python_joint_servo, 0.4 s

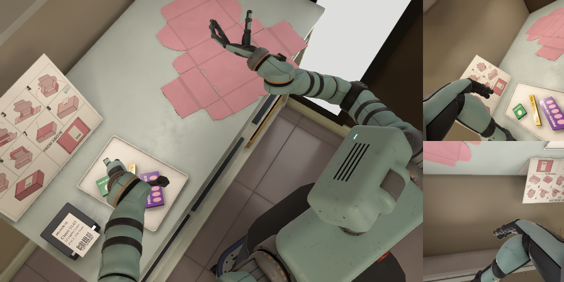R joints 49 31 -31 116 6 -71 -56, 593 -125 1234, 82 -33 46, 54 72 -44, 81, tips 13 -10 103, 18 89 104, 3 90 105. L joints -3 129 8 127 102 -46 67, 415 329 1130, 0 0 -100, -100 0 0, 81, tips 13 10 103, 18 -89 104, 3 -90 105. Torso joints 298. Base. Camera 31 369 2162, 31 -25 -92, -58 -81 2
right.servo_j([0.859, 0.541, -0.539, 2.019, 0.112, -1.237, -0.981])
right.gripper.move(0.081)
right.move_thumb(0.013, -0.010, 0.103)
right.move_index(0.018, 0.089, 0.104)
right.move_middle(0.003, 0.090, 0.105)
left.servo_j([-0.059, 2.250, 0.142, 2.209, 1.782, -0.810, 1.161])
left.gripper.move(0.081)
left.move_thumb(0.013, 0.010, 0.103)
left.move_index(0.018, -0.089, 0.104)
left.move_middle(0.003, -0.090, 0.105)
torso.move(0.298)
base.move(0.000, 0.000, 0.000)

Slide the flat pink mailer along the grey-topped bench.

right.servo_j([0.581, 0.304, -0.206, 2.023, 0.460, -1.653, -0.307])
left.servo_j([-0.061, 2.252, 0.144, 2.207, 1.783, -0.810, 1.161])
